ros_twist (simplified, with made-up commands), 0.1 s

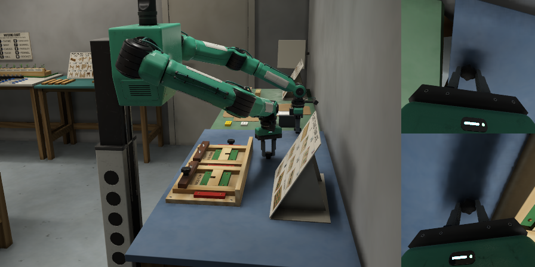R 521 188 24, 1 0 -100, -93 -37 -1, 34. L 662 595 25, 0 -1 -100, 1 -100 1, 34. Base. Camera 575 -1691 681, -18 94 -29, 98 18 -3

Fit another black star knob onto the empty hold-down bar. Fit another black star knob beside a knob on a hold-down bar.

right_twist: {linear: {x: -0.008, y: 0.001, z: 0.037}, angular: {x: 0.00, y: 0.00, z: 0.00}}
right_gripper: {position: 0.022}
left_twist: {linear: {x: -0.006, y: 0.003, z: 0.020}, angular: {x: 0.00, y: 0.00, z: 0.00}}
left_gripper: {position: 0.022}
cmd_vel: {linear: {x: 0.000, y: 0.000}, angular: {z: 0.00}}
